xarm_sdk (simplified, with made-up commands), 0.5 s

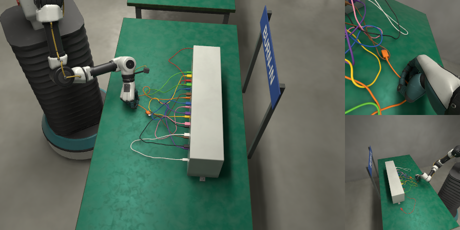R 241 -507 -5, 21 -20 -96, -67 -75 1, 0, tips 19 40 106, 19 51 108, 7 45 63, -10 43 56, -22 42 51. Base. Camera -98 -1458 1344, 29 50 -82, 89 -46 3
arm.set_servo_cartesian([240.7, -507.2, -4.6, 179.6, -17.0, -41.7])
arm.set_gripper_position(0)
arm.move_thumb(18.8, 40.0, 105.8)
arm.move_index(19.3, 50.9, 107.7)
arm.move_middle(6.7, 45.0, 62.9)
arm.move_ring(-9.8, 42.7, 55.7)
arm.move_little(-21.8, 41.8, 50.9)
base.move(0.0, 0.0, 0.0)

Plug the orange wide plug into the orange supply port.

arm.set_servo_cartesian([239.1, -503.0, 8.4, 179.8, -16.9, -41.8])
arm.move_thumb(21.3, 62.6, 89.0)
arm.move_index(24.8, 28.4, 88.8)
arm.move_middle(6.7, 45.5, 61.9)
arm.move_ring(-10.0, 42.7, 55.7)
arm.move_little(-21.4, 41.8, 50.9)
